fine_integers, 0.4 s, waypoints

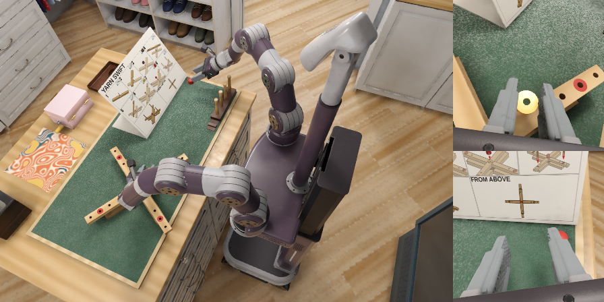R 553 -395 118, 77 22 -59, 27 -96 -1, 46. L 508 130 116, 29 -75 -60, -93 -36 0, 27. Base. Camera -36 528 1214, 22 -46 -86, -92 -39 -3
55280,-39480,11848,-26693,-3603,-13460,4606,50776,12986,11631,19984,-13798,10049,2674,0,0,0

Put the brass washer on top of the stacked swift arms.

60514,-42731,7959,-26799,-3453,-13597,4606,52956,19446,11164,20535,-13267,10316,44,2,-1,-1
